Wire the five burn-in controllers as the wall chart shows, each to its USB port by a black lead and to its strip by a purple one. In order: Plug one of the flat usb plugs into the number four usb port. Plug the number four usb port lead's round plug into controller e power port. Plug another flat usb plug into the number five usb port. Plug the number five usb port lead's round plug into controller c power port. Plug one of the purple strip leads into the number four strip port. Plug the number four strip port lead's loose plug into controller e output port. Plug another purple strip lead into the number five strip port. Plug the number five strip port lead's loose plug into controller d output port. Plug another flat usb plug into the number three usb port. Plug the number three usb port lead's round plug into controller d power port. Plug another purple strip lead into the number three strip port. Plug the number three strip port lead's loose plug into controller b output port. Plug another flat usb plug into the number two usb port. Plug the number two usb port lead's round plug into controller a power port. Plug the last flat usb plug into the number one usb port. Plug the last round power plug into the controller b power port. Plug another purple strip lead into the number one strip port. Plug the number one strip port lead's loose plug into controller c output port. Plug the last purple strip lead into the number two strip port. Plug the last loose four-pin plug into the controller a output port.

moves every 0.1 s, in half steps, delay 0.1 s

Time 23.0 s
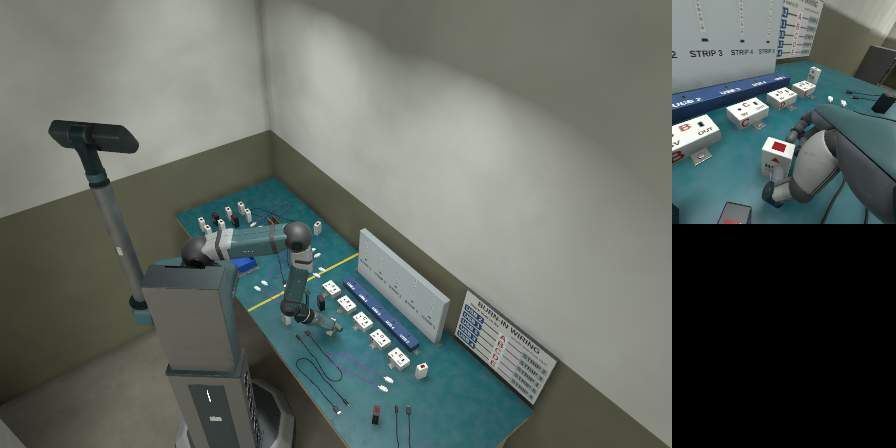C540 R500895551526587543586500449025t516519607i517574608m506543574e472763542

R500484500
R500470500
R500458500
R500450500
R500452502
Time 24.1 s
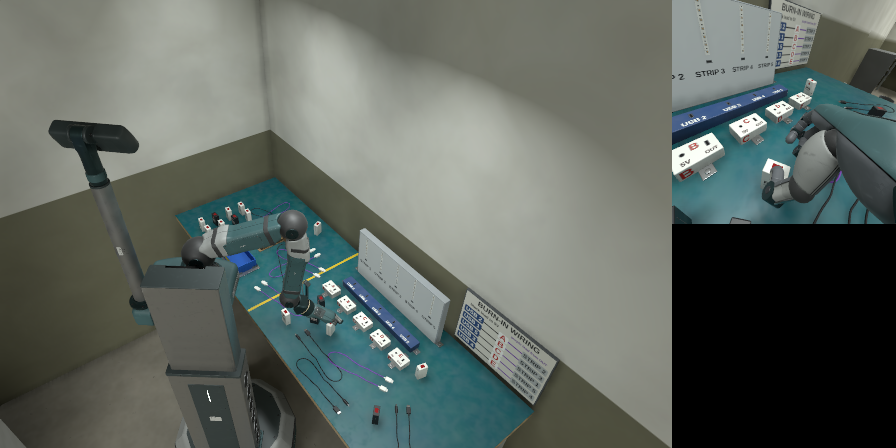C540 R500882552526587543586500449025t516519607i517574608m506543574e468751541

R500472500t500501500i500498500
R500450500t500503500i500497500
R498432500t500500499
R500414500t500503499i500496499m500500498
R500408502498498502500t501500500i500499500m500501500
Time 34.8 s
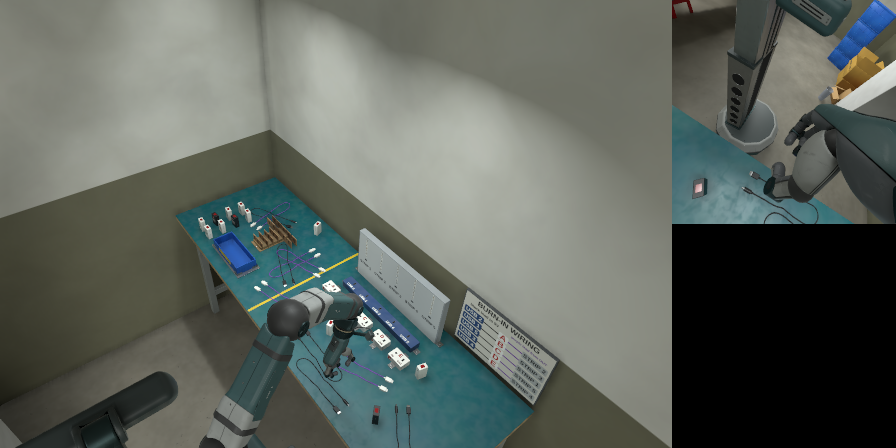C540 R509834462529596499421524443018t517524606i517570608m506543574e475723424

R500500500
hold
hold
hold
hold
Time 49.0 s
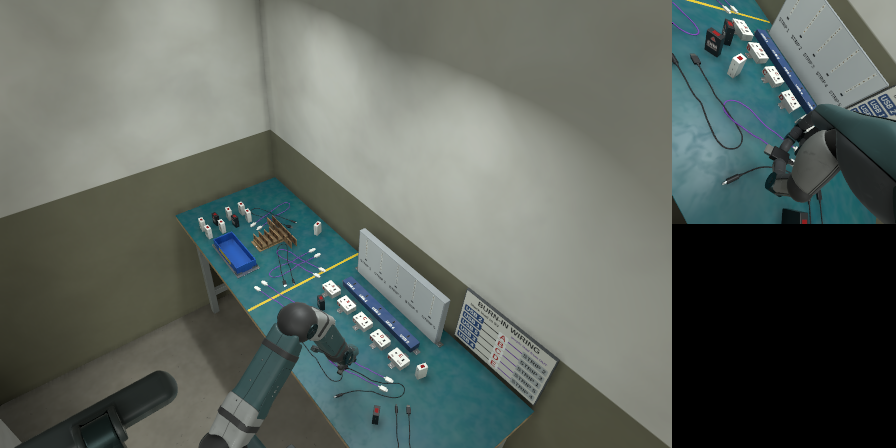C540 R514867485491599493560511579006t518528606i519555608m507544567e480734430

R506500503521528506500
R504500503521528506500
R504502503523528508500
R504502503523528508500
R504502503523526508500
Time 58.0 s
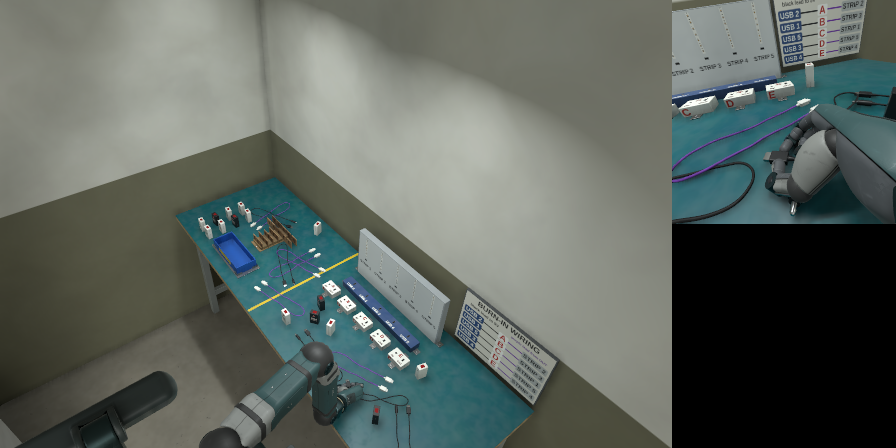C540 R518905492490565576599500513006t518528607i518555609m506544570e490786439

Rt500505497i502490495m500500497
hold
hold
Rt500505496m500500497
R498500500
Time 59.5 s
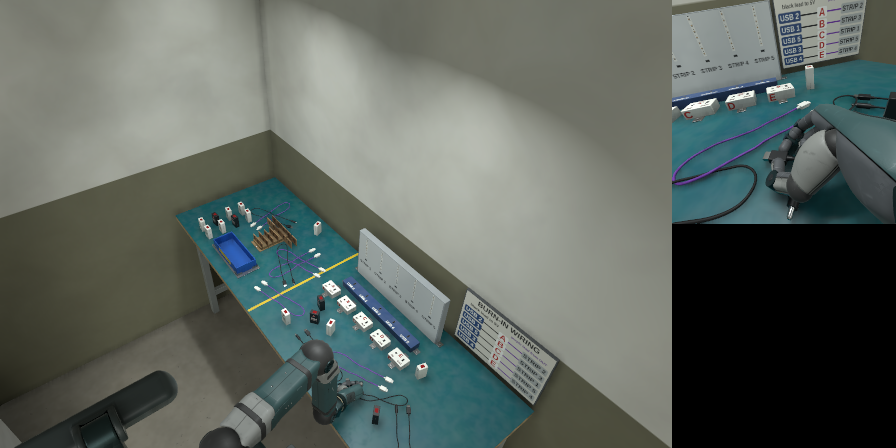C540 R518902492490565576599500513005t519530609i519555610m506544565e490783439

R500478500t500513491m500501498
R500482500
hold
R500496500
hold
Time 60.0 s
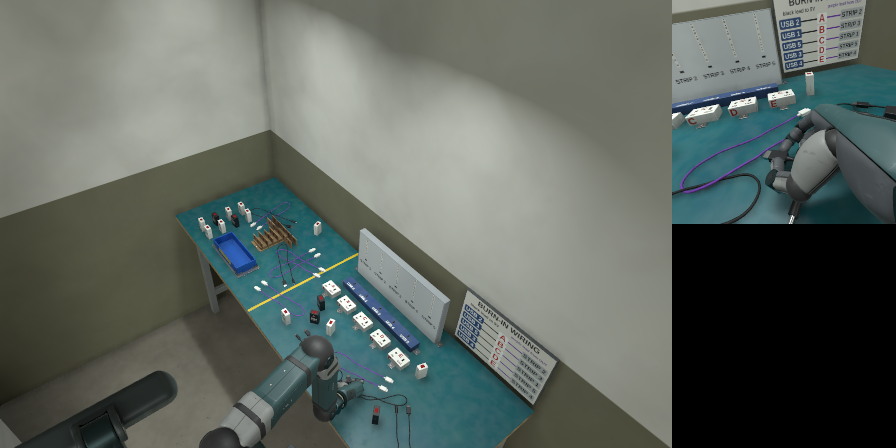C540 R518898492490565576599500513006t519530609i518555610m506545563e490779440

hold
R500490500
R500474500
R500452500
R500432500
R498414498t498513491m500500499
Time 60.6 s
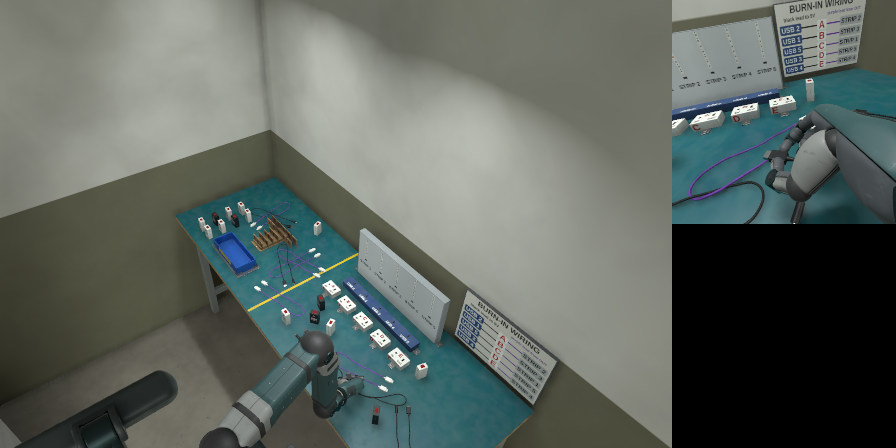C540 R518889492490565576599500513006t519530609i518555610m506545563e490770439

R494402497500500502500t498514490i504480486
R487396492497500504500t499517488i505478483
R478398486495498503500t500520486i506476480
R469402481493498505500t501522484i506474478
R463404476493498507500t501525482i507472475
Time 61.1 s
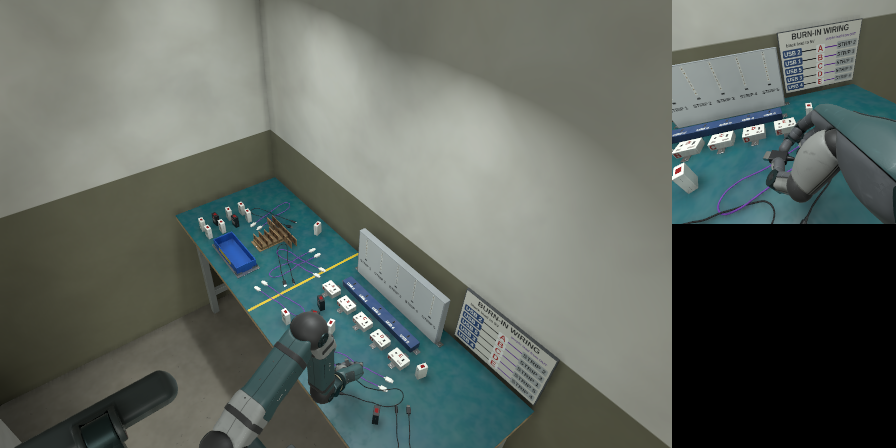C540 R514863488488566574599503514005t518530609i518556610m506545563e484743433

R460404473490498509500t501527479i507470472
R458404471490496509500
R458406471491496507500
R458406471489496508500t501526480
R460404471489496508500
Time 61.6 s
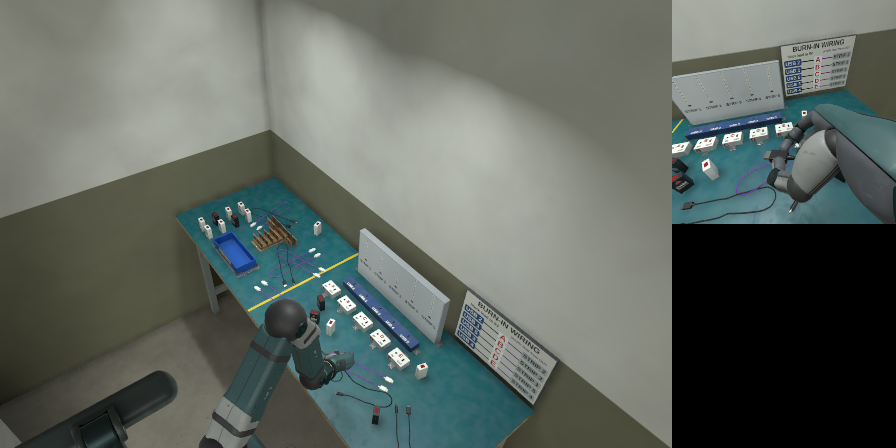C540 R504838480482571568598511515004t518532609i519557611m506545563e471716417

R464402474490498509500
R471400479490498509500
R478398484489498508500
R487394492489498508500
R492392497489498506500
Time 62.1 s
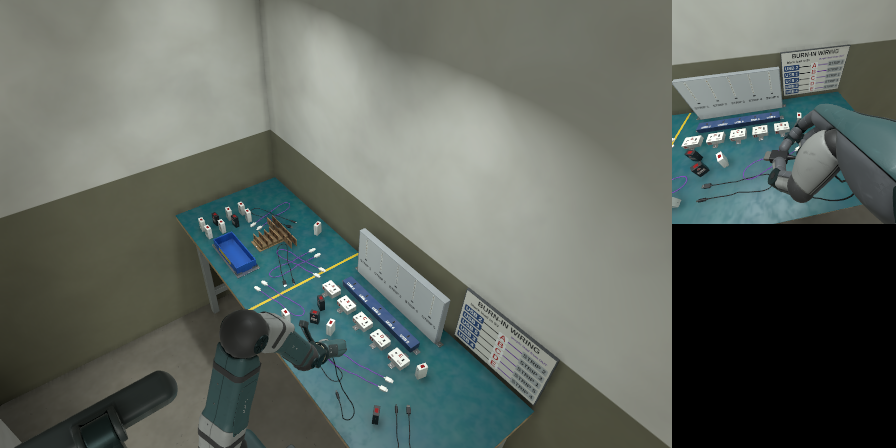C540 R497812474476576561597519515004t517532609i519557611m506545563e452698392

R496392501489500506500
R497390504489500508500
R500390502489500508500
R500392502491500507500
R500394502491500507500
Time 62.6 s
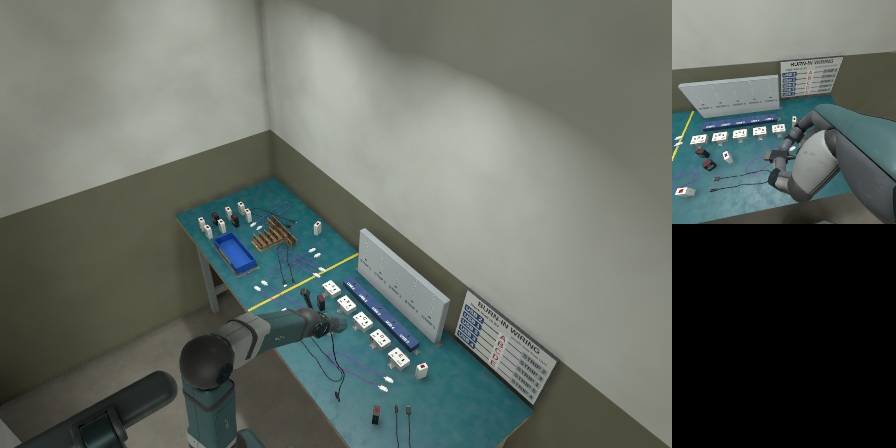C540 R497784473471579554596526513004t517532609i519557611m506545563e440695374

R498396502491500507500
R498402502493500507500
R500410502493500505500
R500418502
R502426502
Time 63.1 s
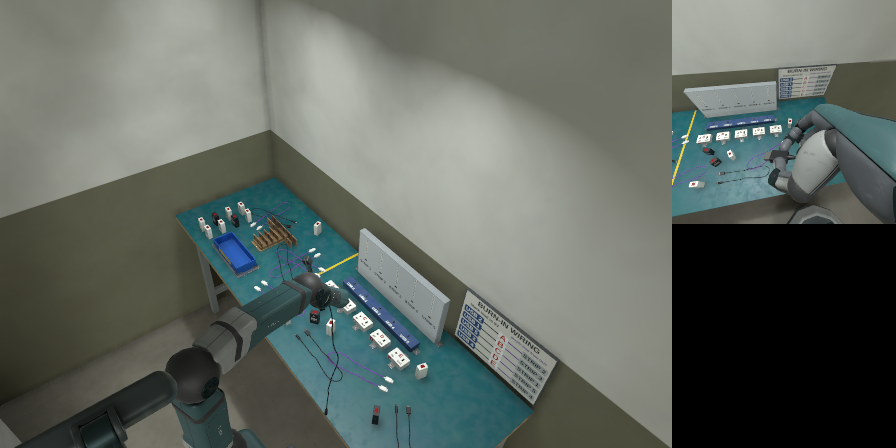C540 R497759473468581549594531510004t517532609i519557611m506545563e437695369

R509436506502500498500t501522483i506471474
R523444508505504497500t501518486i506473478m500501498
R542458513509508493500t500514489i505476482
R564474517511510492500t499510491i504479485
R585486516516512488500t500512490i505478484m500499500
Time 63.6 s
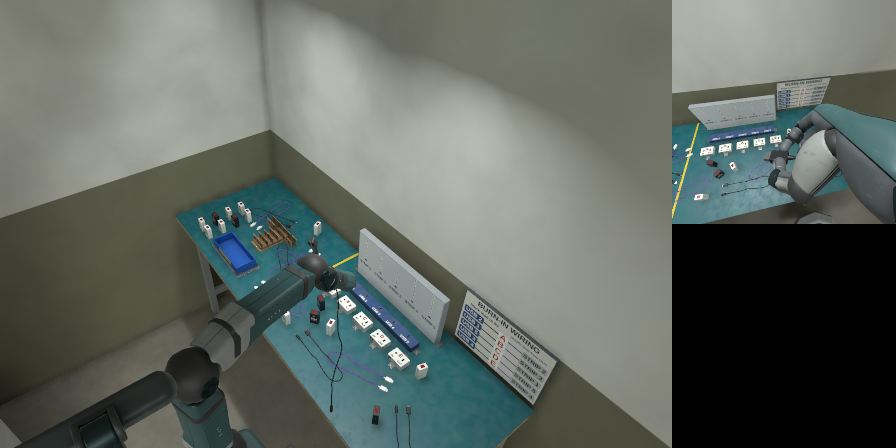C540 R505746476473579555596527508005t517532609i518557611m506546561e438695371

R597494514519516485500t500515488i505476481m500499501
R604498509519516485500t501518487i506474479
R607500503517516485500t502521485i507472476m500500501
R608500500517516483500t502523483i507471473
R606500495517516483500t503525480i508469470m500500501
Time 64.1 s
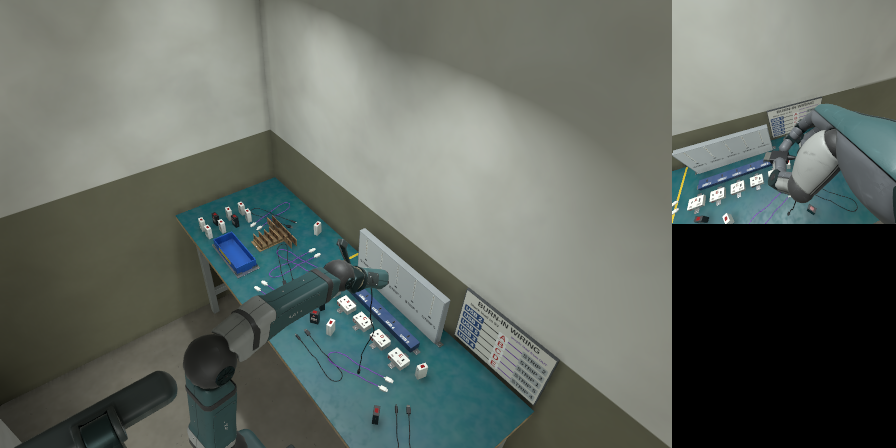C540 R532745479492572569599514498005t517531609i518557611m506545562e445695379

R597500490515514484500
R583500487512512488500
R559502489510510491500
R538502492507506493500
R519500493t502523482i507470472
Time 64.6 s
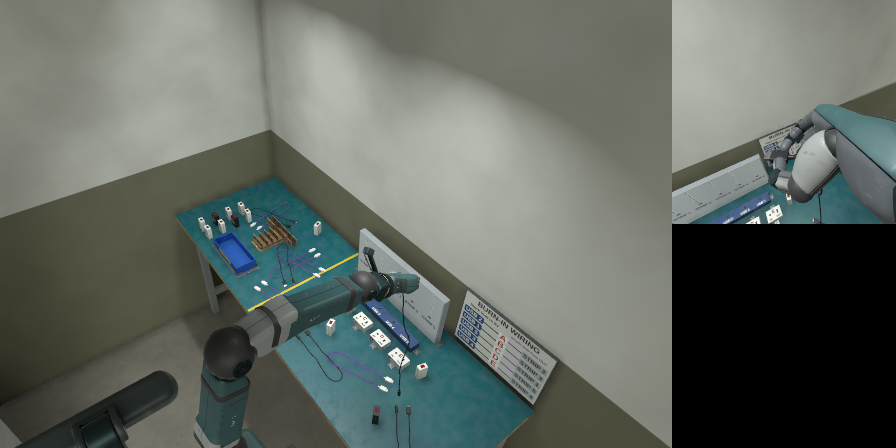C540 R550745478505566575599505489004t517532609i518557611m506545563e452696383

Rt501519485i506472476m500500499
Rt500515488i505474480m500501498
Rt500511491i505478484
R500498500500500500500t499510492i504479485
Rm500499501
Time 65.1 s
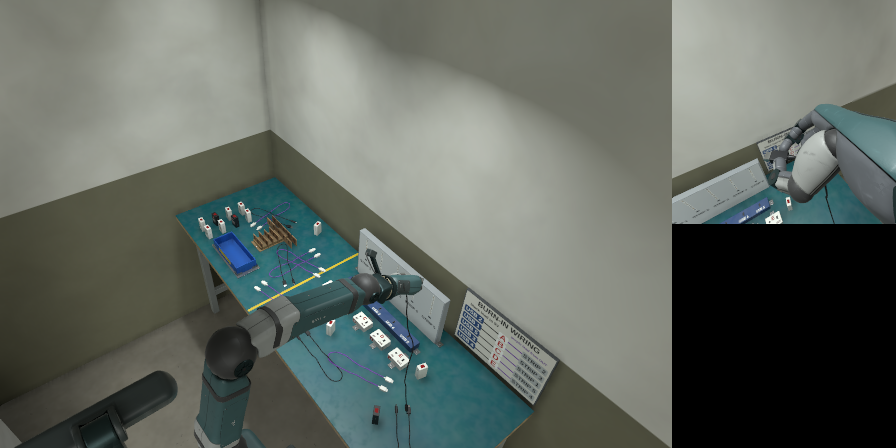C540 R551745477506565576599504489005t517531609i518557611m506546561e452696383

R500500500
hold
hold
hold
hold
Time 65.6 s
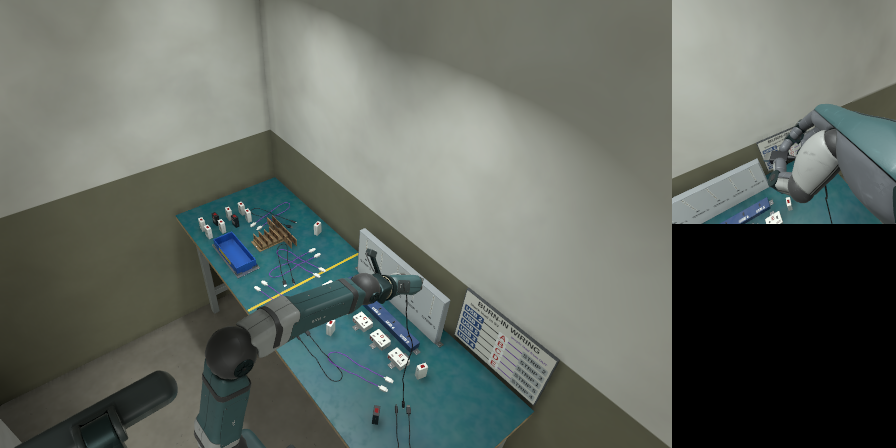C540 R551745477506565576599504489005t516531609i518556611m506545562e452696383

hold
hold
hold
B501500499
B505500497
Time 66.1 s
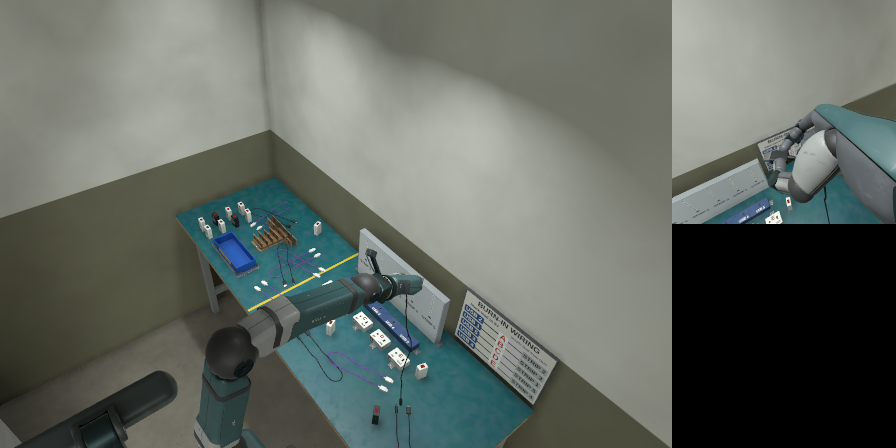C540 R551745477506565576599504489005t516531609i518556611m506545562e452696383

B511500494
B518500491
B524500488
B530500485
B535499482
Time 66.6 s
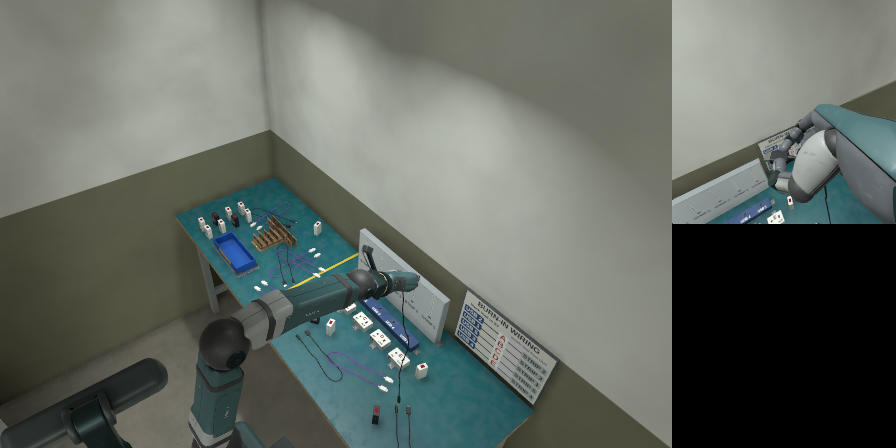C540 R548745481508565575599504485005t516531609i518556611m506545562e446696390

B540499479
R500500500 B545499478
B550499476
B555499473
B560498471
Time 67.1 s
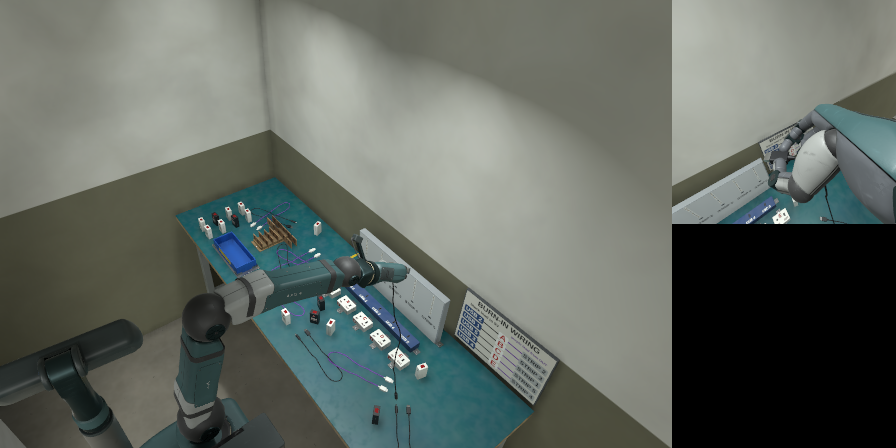C540 R543745490515565574597504477005t516531609i518556611m506545562e433696409

B564498468
B566498467
R500500500 B569498467
B571498465
B574497463
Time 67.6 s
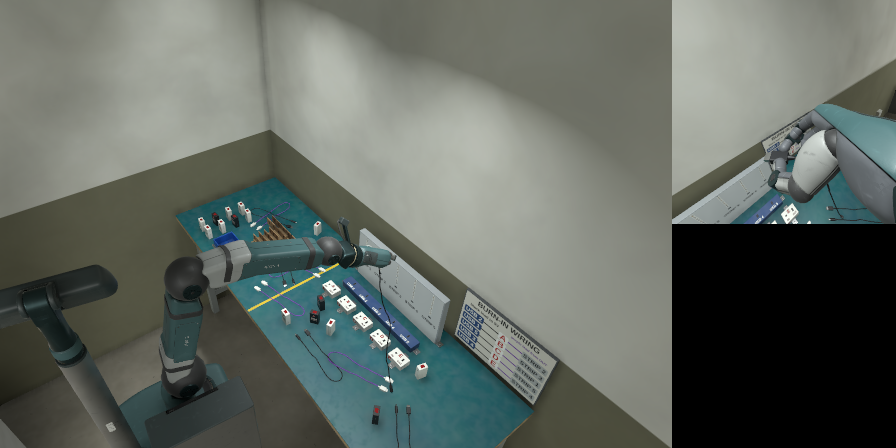C540 R535745505524565572594504465005t516531609i518556611m506545562e416696438

B575497462
B576497463
B576497464
R502500498 B577497463
B576497463
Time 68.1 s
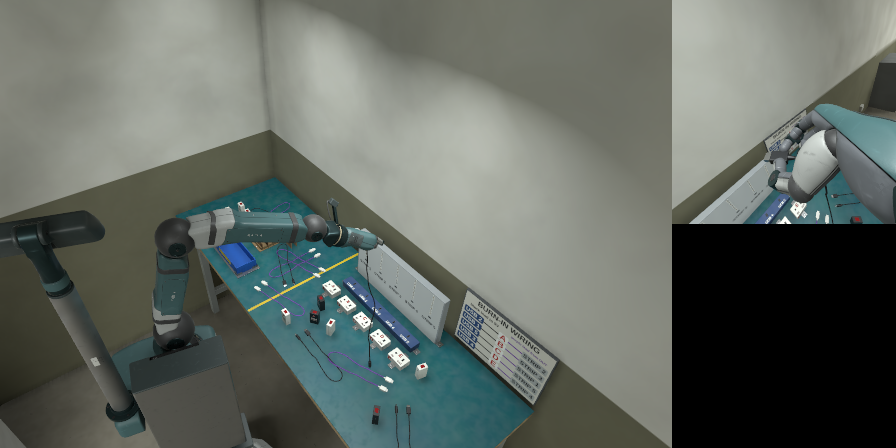C540 R529745522534565568588504452005t516531609i518556611m506545562e402696472

B575497463
B573498465
B571498466
B569498466
B566498466
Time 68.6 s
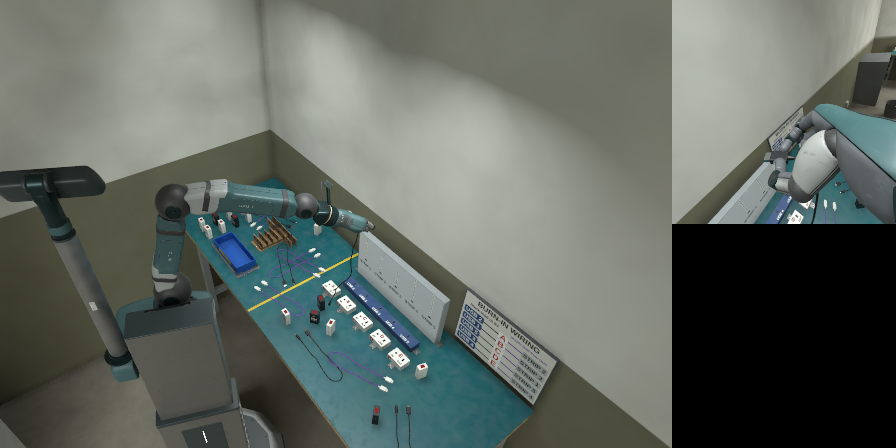C540 R526745540543565563581504441005t516531609i518556611m506545562e393696507

B563498469
B559498470
B555498473
B550499476
B546499479
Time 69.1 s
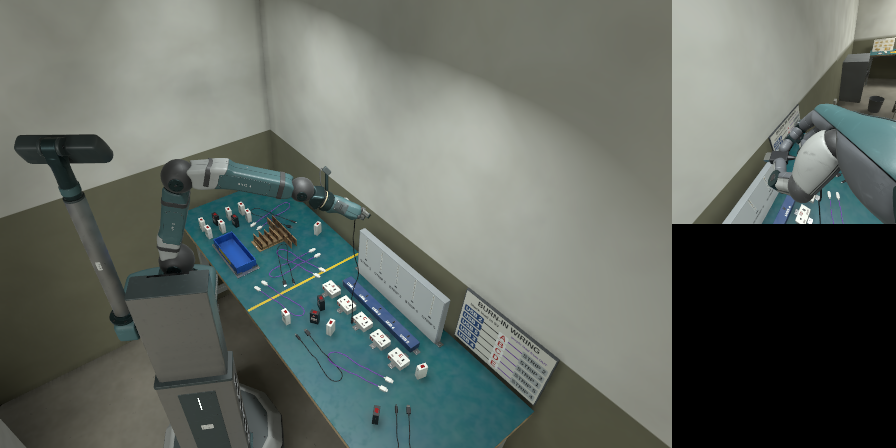C540 R525745554549565558574504433005t516531609i518556611m506545562e389696535

B540499480
B535499482
R500500500 B529499486
B524499489
B517499492
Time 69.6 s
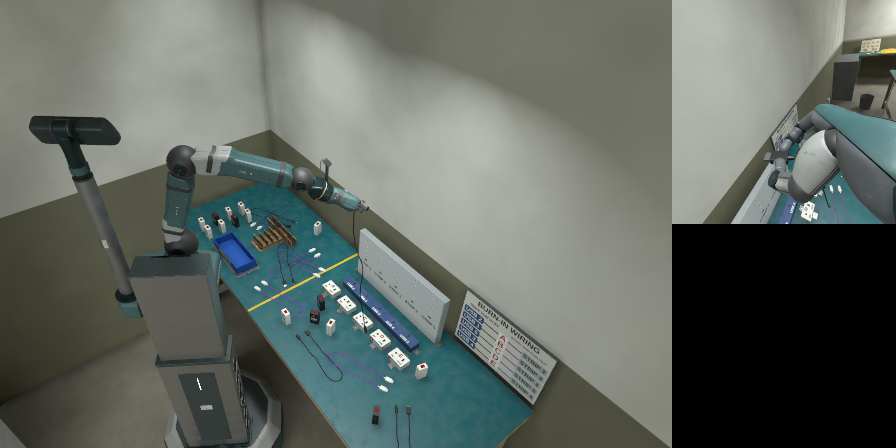C540 R525745563552565555570504428005t516531609i518556611m506545562e388696552

B511500495
B505500497
B502500493
B501500483
B503499470
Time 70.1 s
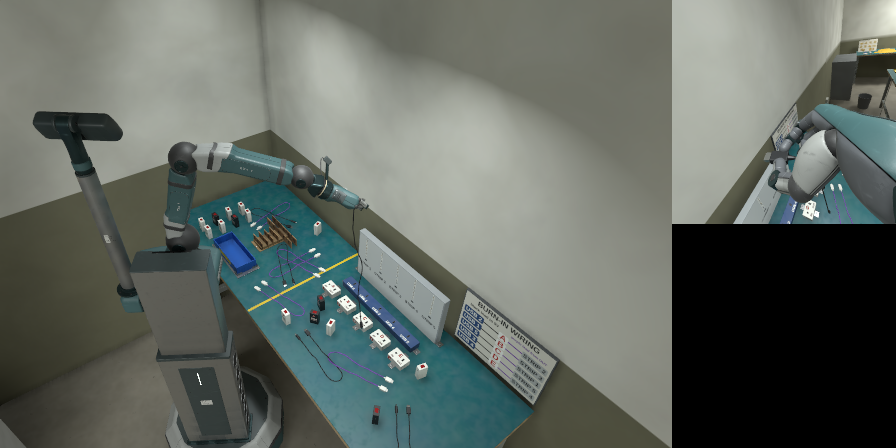C540 R525745562554565554568504427005t516531609i518556611m506545562e388696555

R500500500 B504499457
R500500498 B505499447
B506499439
B507499431
R500500500500500500500 B508499426
